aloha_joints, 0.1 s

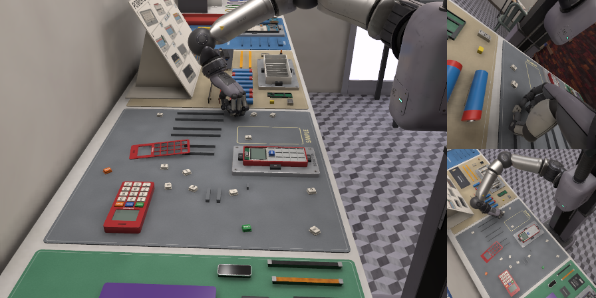R joints 108 48 49 78 141 86 54, 449 -223 3, 0 0 -100, -77 64 0, 6, tips 14 26 91, 15 53 92, 6 36 62, -8 34 56. Torso joints 726. Base. Camera 417 764 473, 5 -86 -50, -100 -6 -1
[1.879, 0.831, 0.849, 1.366, 2.459, 1.502, 0.938, 0.08, 0.014, 0.026, 0.091, 0.015, 0.053, 0.092, 0.006, 0.036, 0.062, -0.008, 0.034, 0.056, 0.726, 0.000, 0.000, 0.000]

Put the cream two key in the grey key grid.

[1.876, 0.831, 0.848, 1.366, 2.458, 1.498, 0.936, 0.08, 0.014, 0.026, 0.091, 0.014, 0.053, 0.092, 0.006, 0.036, 0.062, -0.008, 0.034, 0.055, 0.726, 0.000, 0.000, 0.000]
